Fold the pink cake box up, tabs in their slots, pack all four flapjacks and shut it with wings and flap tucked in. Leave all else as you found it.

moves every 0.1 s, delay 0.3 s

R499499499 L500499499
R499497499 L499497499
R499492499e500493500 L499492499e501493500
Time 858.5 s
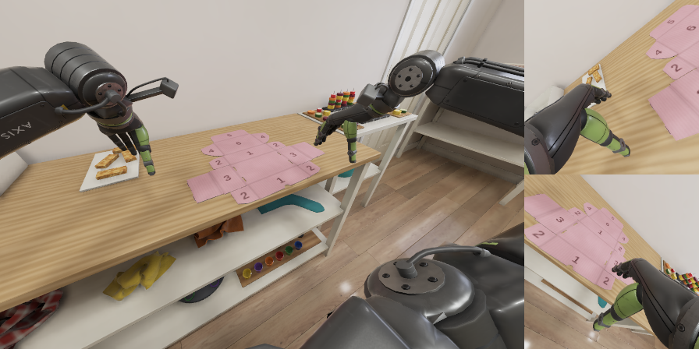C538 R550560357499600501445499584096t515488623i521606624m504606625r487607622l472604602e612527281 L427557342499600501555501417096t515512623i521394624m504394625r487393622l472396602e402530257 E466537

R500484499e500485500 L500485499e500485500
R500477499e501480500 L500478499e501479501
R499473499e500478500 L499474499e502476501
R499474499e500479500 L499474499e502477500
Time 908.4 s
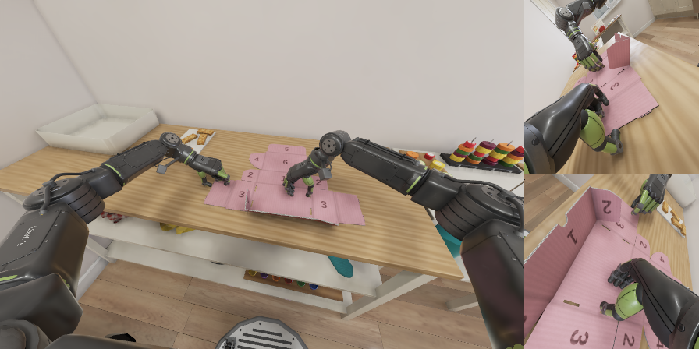C544 R533618351520598495407520531041t515519624i521574625m504575625r488576622l472578609e595565292 L458621364524597497404525516034t515488609i515420610m506456574r490460566l479461559e401571304 E508543

Rm501504501
hold
Lt500498500
Ri500523500 L507503499t500497500
Rm500503501
L507502499t500496500
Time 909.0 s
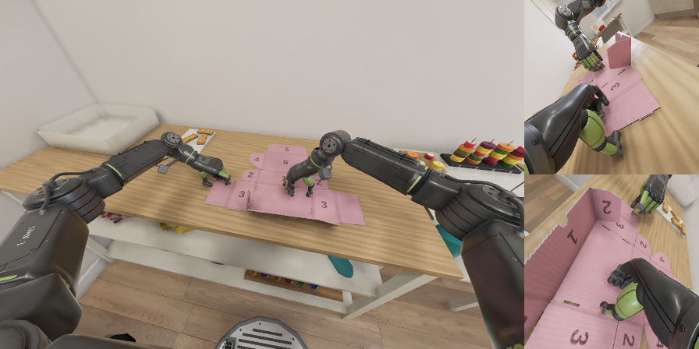C544 R533618351520598495407520531041t515519624i521574625m504576625r488576622l472578609e595565292 L459621364524597497404524516036t515489610i515420610m506456574r490460566l479461559e401571304 E508543

L507501499
Ri500524500 L507500499
L507498499t500495499
Rm500502501 L507496499
L508493499t500494498
L509488499t500493498e499493501
Ri501525500 L510482498t500493498
L513478498t500492497
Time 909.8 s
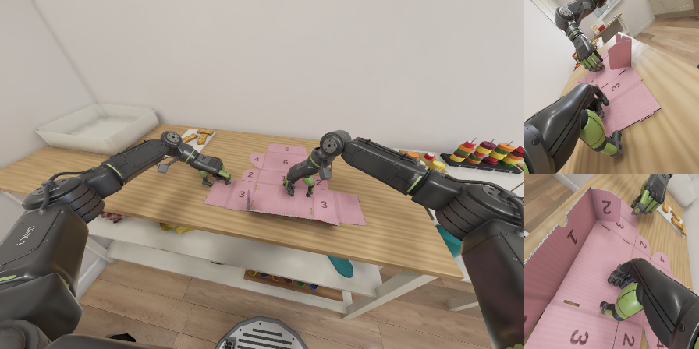C544 R533618351519598494407520531041t515519624i521574625m504575625r488576622l472578609e596565292 L459620363524597497404524516036t515489610i515420610m506456574r490460566l479461559e401571303 E508543

L518476497
Ri501526499m499502500 L524476496t501492497
L528480495t501492497
L529484496
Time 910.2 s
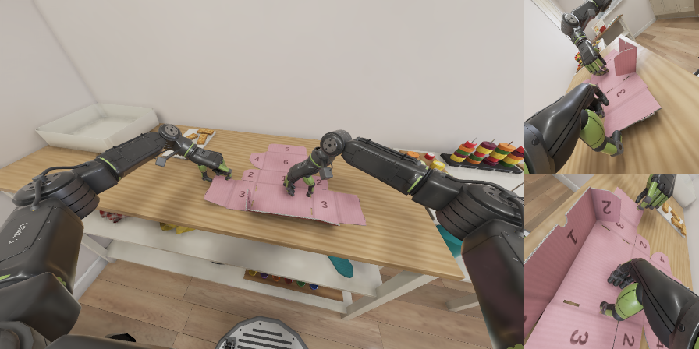C544 R533617351520598495407520531041t515519624i521574625m504575626r488576622l472578609e596565292 L461611363524597497404524515035t516489610i515420610m506456574r490460566l479461559e400567304 E508543

L530490496t499496500
L530496496t499498501e508496506
Ri500524499 L530500496t500499502
Rm500499500 L529504496500500499500t500501502
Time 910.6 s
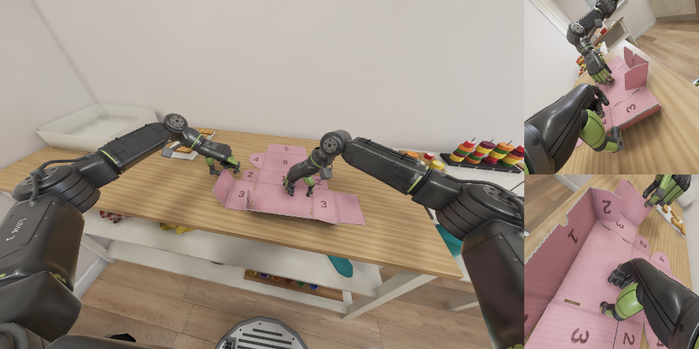C544 R533617351519598495407520531043t515519624i521576625m504577625r488576622l472578609e595565292 L472604361525597497404525516029t517482607i515420610m506456574r490460566l479461559e402565306 E508543

Rm500499501 L526511496
Ri500524500 L515505498t500501501
Ri500523500 L499490501t500501501
L487479503t500501501
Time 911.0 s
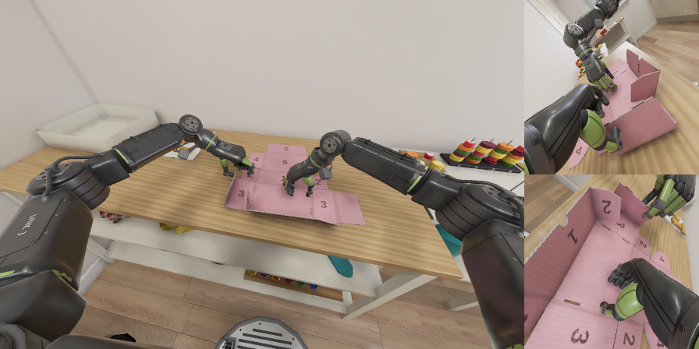C544 R533617351519598494407520531042t515519624i521575625m504576625r488576622l472578609e595565292 L483606359525597496405525516031t516484609i515420610m506456574r490460566l479461559e406565308 E508543

Rm500499501 L482478503t500501500
L484483508500498500500
L489487518500495501500t500501500
L497493524500494501500t499501500
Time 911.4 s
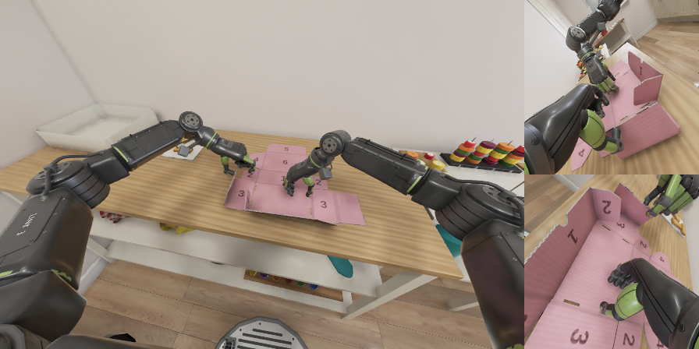C544 R533617351519598495407520531041t515519624i521575625m504576625r488576622l472578609e595565292 L480599360525597497405526516033t516486610i515420610m506456574r490460566l479461559e404563307 E508543

Ri500523500 L504500523500494501500e514494509
L506503517500495501500
L503502508500497501500
Rm501500500 L501501502
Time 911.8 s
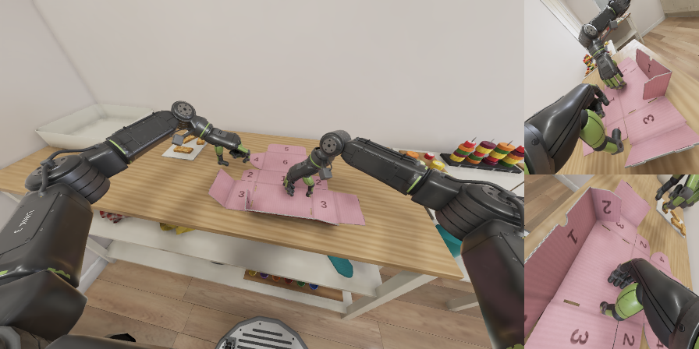C544 R533618351519598495407520531041t515519624i521575625m504575625r488576622l472578609e595565292 L478596368525597499404525509034t516487610i515420610m506456574r490460566l479461559e408561310 E508543

hold
hold
hold
hold
L499501501
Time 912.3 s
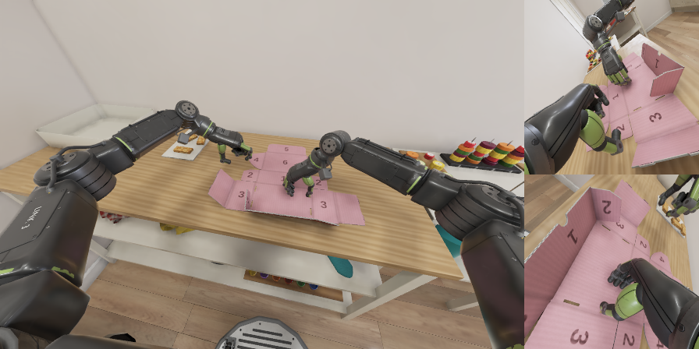C544 R533618351519598494407520531041t515519624i521575625m505575625r488576622l472578609e595565292 L479597370524597499403524506034t515487610i515420610m506456574r490460566l479461559e409560310 E508543

Ri499522500
hold
Rm499500500
hold
Rm499500501 L501502502
L504510508500499500500
Ri500522501m500501501 L509521514
L513531519500498499500
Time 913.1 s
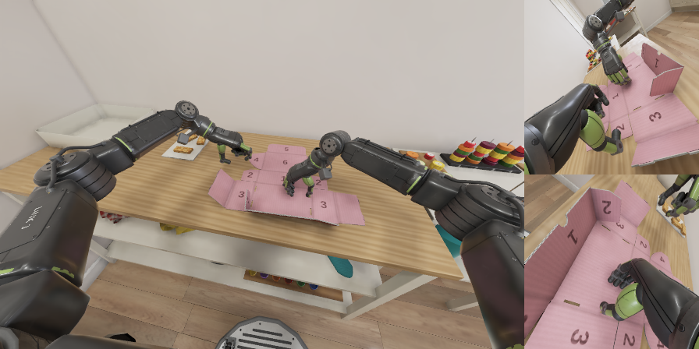C544 R533618351519598494407520531041t515519624i521575625m504575625r488576622l472578609e595565292 L478597370524597499403524506034t515487610i515420610m506456574r490460566l479461559e409561311 E508543

R503517498 L514537521500498499500
Ri501522500 L509537516500498499500
L505533508
L501527503
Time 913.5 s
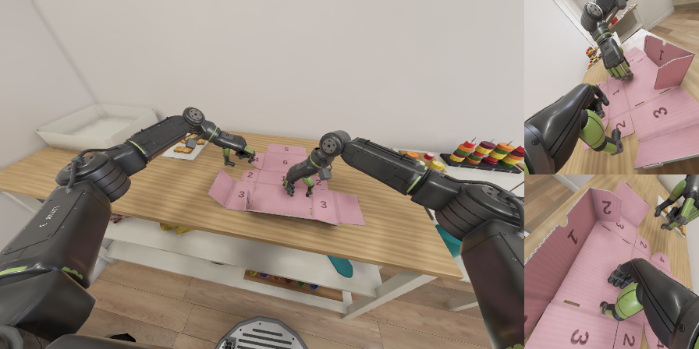C544 R533618351519598494407520531041t515519624i521574626m504575626r488576622l472578609e595565292 L482607376525597500403525504034t515487610i515420610m506456574r490460566l479461559e419567314 E508543

Ri500523500m500502500 L500520501
L502510500
L505505499
Ri500523499 L507504499
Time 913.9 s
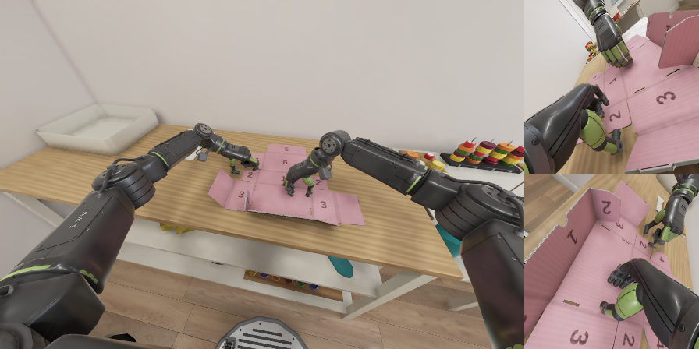C544 R533618351519598494407520531041t515519624i521574626m504574626r488576622l472578609e595565292 L484620379526597500403526503034t515487610i515420610m506456574r490460566l479461559e425572315 E508543

L507504499
Ri501524499 L506504499e500499500
Rm500501500 L505504499
hold
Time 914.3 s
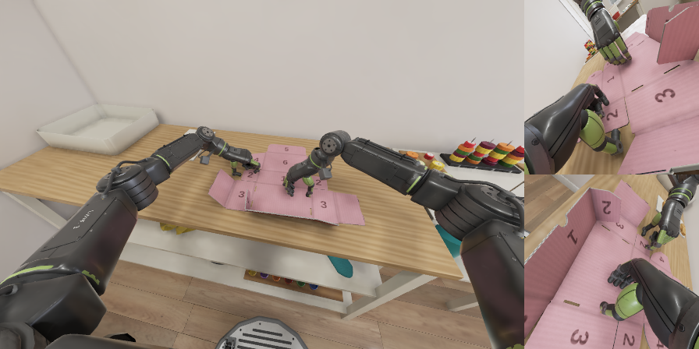C544 R533618351519598494407520531041t515519624i521574625m504576625r488576622l472578609e595565292 L486621380525597500403525503033t515487609i515420610m506456574r490460566l479461559e425573315 E508543

hold
L504503499
hold
L504501499t501499501
Rm500500501 L504499499
Ri500523501 L504496500
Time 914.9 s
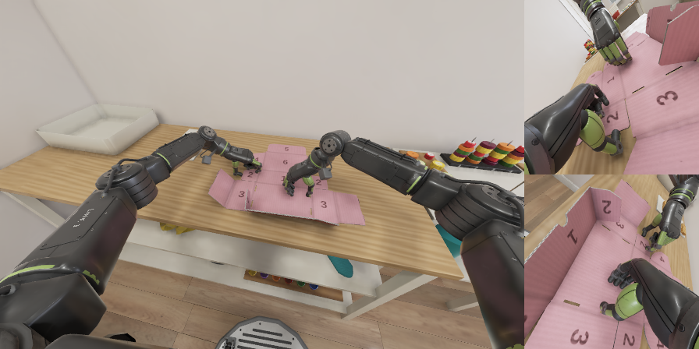C544 R533618351519598495407520531041t515519624i521575625m504576625r488576622l472578609e595565292 L487621379525597501403525503034t515488609i515420610m506456574r490460566l479461559e425571315 E508543

L505493499t501498500
L506488499
L508484499t501496499
L511481498
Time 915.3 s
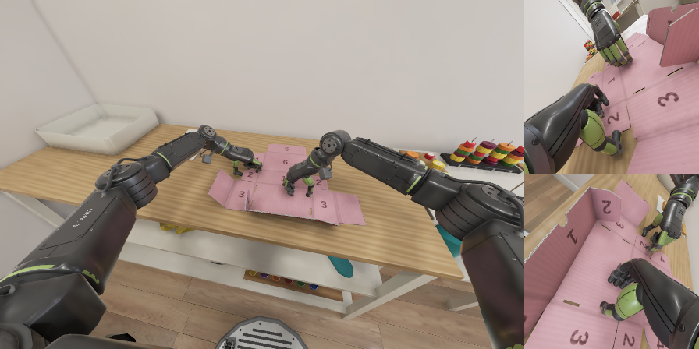C544 R533617351519598494407520531041t515519624i521574625m504575625r488576622l472578609e595565292 L487619379525597500403525503036t515489611i515420610m506456574r490460566l479461559e425571315 E508543

L515480497t501495498
L519481497
Ri500525499 L522484496t501495498
L525489495t501495498
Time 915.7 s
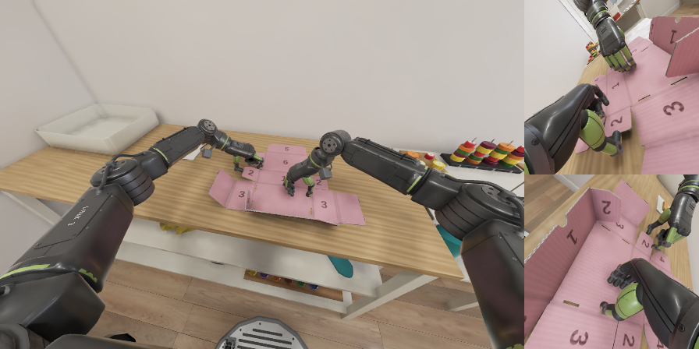C544 R533617351519598494407520531040t515519624i521573625m504575625r488576622l472578609e595565292 L490611379525597501403525503035t515489610i515420610m506456574r490460566l479461559e425568315 E508543

Ri500526499m500501500 L526494495t502497499
L525499496t502499501e510497503
L524503496
L521508496t501502502
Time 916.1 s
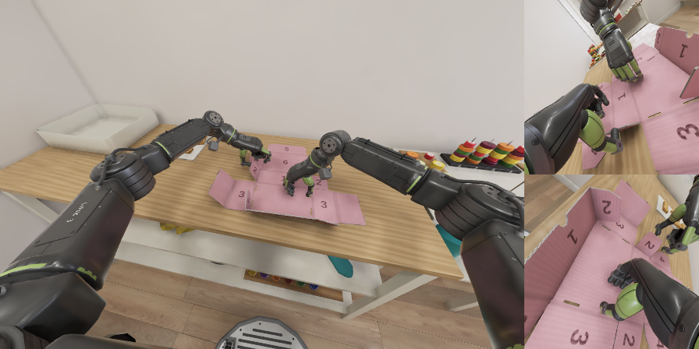C544 R533618351519598495407520531041t515519624i521575625m504576625r488576622l472578609e595565292 L498606378525597501403525503030t515483607i515420610m506456574r490460566l479461559e427565317 E508543

L519512497t500504503
Ri501523500 L517515497t500506503
L516515498t500504502
L513514498t500503501
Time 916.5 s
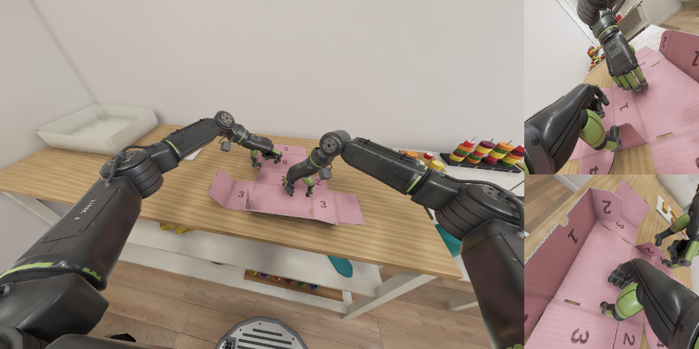C544 R533618351519598495407520531042t515519624i521576625m504576625r488576622l472578609e594565292 L506607376525597500403525503030t516483608i515420610m506456574r490460566l479461559e431565318 E508543

Ri500522500 L511515498
L509516499
L505515500
L497499501
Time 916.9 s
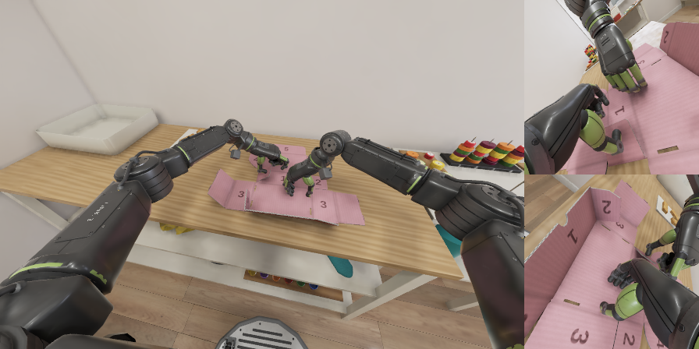C544 R533618351519598494407520531042t515519624i521575625m504575625r488576622l472578609e595565292 L512614375525597500403525503035t516488610i515420610m506456574r490460566l479461559e435569318 E508543

Ri500521500 L489480502t501500500e488486501
L481466504500500502500
Ri500521501m499500501 L475463502500499504500t501499499
Ri499521501 L470466494500497506500t499499499
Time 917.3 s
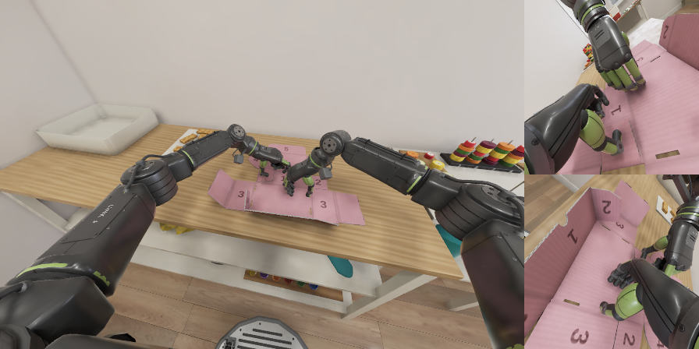C544 R533618351519598494407520531042t515519624i521575625m504575625r488576622l472578609e594565292 L512613375525597500403525503035t516488610i515420610m506456574r490460566l479461559e435568317 E508543

Ri499521501 L467472485499495508500
L466479477499493509500
Re497506501 L466483473499492509500e455477483
Rm500502500 L467486472499492509500
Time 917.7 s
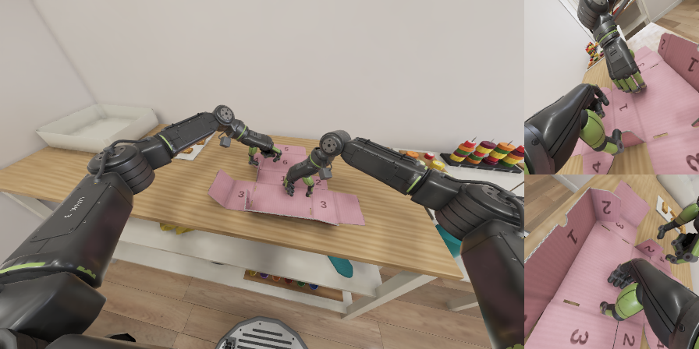C544 R533618351519598494407520531040t515519624i521574625m503574626r488576622l472578609e595565292 L498598371515599501401515497034t516487609i515420610m506456574r490460566l479461559e422559316 E508543

Ri500522500 L470487474499492508500
Rm501502500 L477490479499494506500
L484493485499496505500
Ri500523500 L492496493499497503500
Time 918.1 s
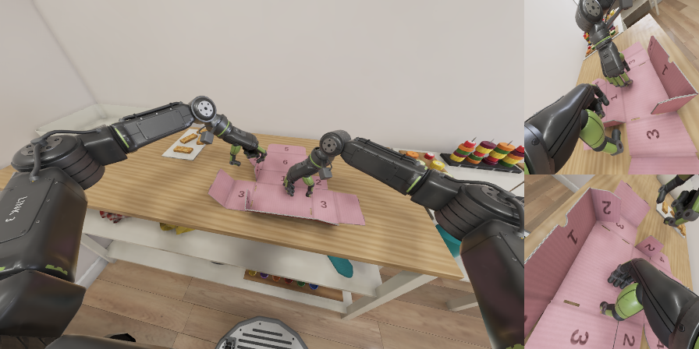C544 R533617351519598494407520531041t515519624i521574625m503575625r488576622l472578609e595565292 L485593361504600502401504486034t516487609i515420610m506456574r490460566l479461559e405550308 E508543

L498499498499499501500
L500500501
hold
hold
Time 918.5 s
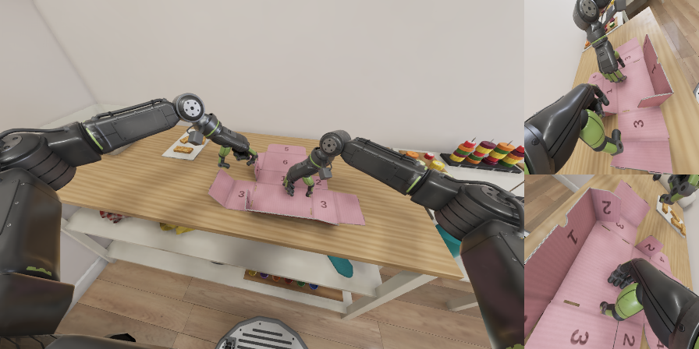C544 R533617351519598494407520531041t515519624i521574625m504575625r488576622l472578609e595565292 L480591356500600502402500482034t516487609i515420610m506456574r490460566l479461559e400547305 E508543

Ri501524500
Lt500500501i500499502m500500501
Lt501504507i500493509m500499512r500501505l500500501
Lt503512513i502484514m499491532r499499525l501502514
Lt500520512i504480511m498462546r497473550l499491538
Ri500525499 Lt499519506i505485504m498441536r497442549l493459546
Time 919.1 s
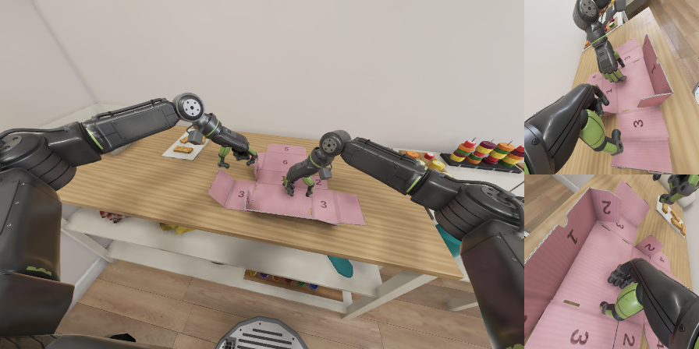C544 R533617351519598494407520531041t515519624i521574625m504575625r488576622l472578609e595565292 L480591356500600501402500482035t516487610i515419612m506457575r490460566l479461559e400547305 E508543

Li504495501m499448517r499442528l491438528
Lt499504500i502497500m500475502r500459505l495450506
Lt499503500m500491500r500482498l499475494
Rm499500500 Lm500497500l501489495
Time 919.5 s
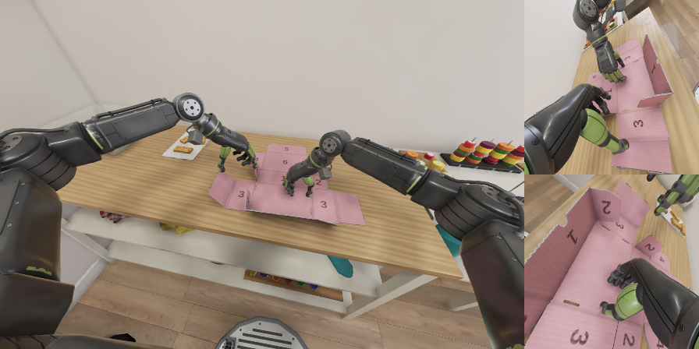C544 R533617351519598494407520531041t515519624i521575625m504576625r488576622l472578609e595565292 L480591356500600501402500482095t516510623i520396624m504403626r487411624l473424610e400547305 E508543

R503516497t500494500i500530498m499505500r500505500l500505500 Lt500493501i500504501m500505500r500502499l501504502
R503504498t500489500i500537496m499512500r500510500l501508501 Lt500488502i500512501m500511500r500511499l500511504
R502490498i500537495m500514500 Lt500485501m500511500r500511500l500511504
R499471498i500531494m500508500 Lt500488500i501507499m500511500r500511500l500509502
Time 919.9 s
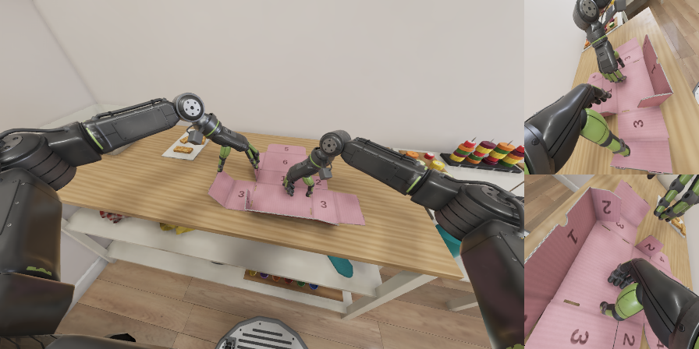C544 R533618351519598495407520531042t515519624i521575625m504576625r488576622l472578609e595565292 L480591356500600501402500482096t515512623i521396625m504395626r487394622l472400605e400547305 E508543

R499453497t500493500i500501499m501505500r500506500l500504499e500473503 L500499499t500490500i501507499m500511500r500512500l500512501
R503451488502504501500t500489500i500489504m500507500r500511500l499510497 L506498493500497501500t500489500i500510500m500512500r500512500l500506500
R507461478504509505500i500486504l499510497 L513497490499493504500t500488500i500511500m500512500r500512500l500504500e506490503
R510477472506513508500i500490503l500507497 L522498487498489506500i500511500m500505500r500505500l500503500e513484507
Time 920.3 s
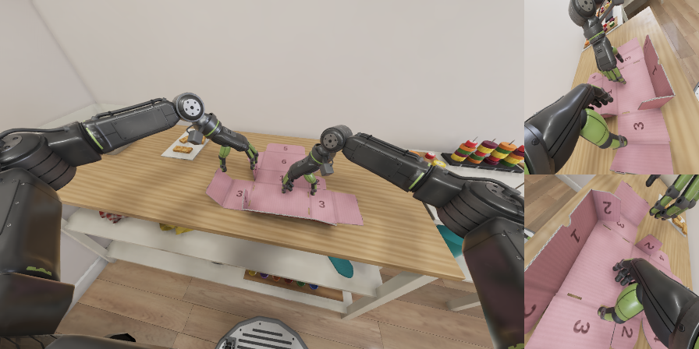C544 R533609349522597493408523531077t515508624i521612620m504589625r488586622l473586610e595559291 L480591356500600501402500482071t515495625i521409626m504409626r487408622l473414609e400547303 E508543

R512493471506514509500 L528499486497486507500t500498500i500504500m500506500r500505500l500503500e520482510
R511503469506515509500l500502499 L530500485496485508500t500502500m500501500r500504500
R510504469506515509500 L530500484496484509500t500492499i500504499m500504499
R509504468506515509500 L530502483497484508500t500497500i500503500m500502500
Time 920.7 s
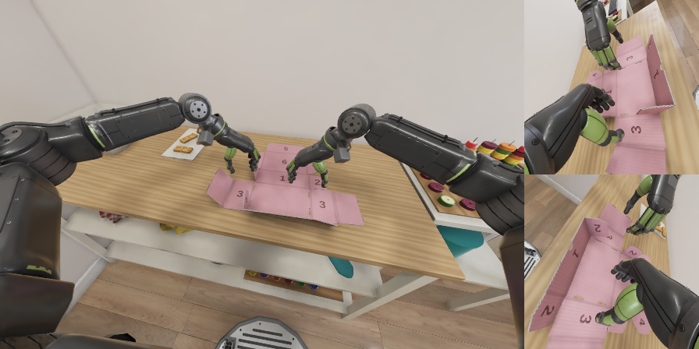C544 R536596341513599497412513545083t515498624i521597625m504595625r487596622l473595607e609556281 L486591352494600498405494470046t515483625i521423626m504421626r487421622l472421609e405542306 E508543

R509504468506514509500 L528507484497484508500t500490498i500506499m500504499
R508505468506514509500 L519523489498489505500t500502500i500499500m500501500
R508505469506514509500 L509539494499495502500i500499500m500499500e514511508
R507504471503512509500 L502541497499498501500e507515506
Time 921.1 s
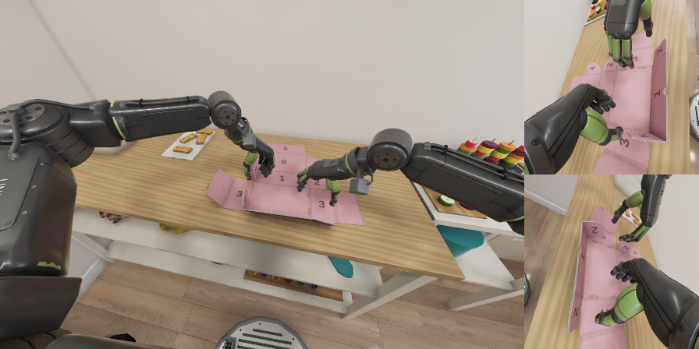C544 R539598328500600505423496564083t515498624i521596625m504596625r487596622l473595607e621559265 L498592345483598490416480450039t515479624i521426625m504425625r488424622l472422609e417535311 E508543

R506503474499508508500 L499531499m500499500e504514504
R505503481496504507500 L499518499e501509502
R504502487495501506500 L499506499
hold
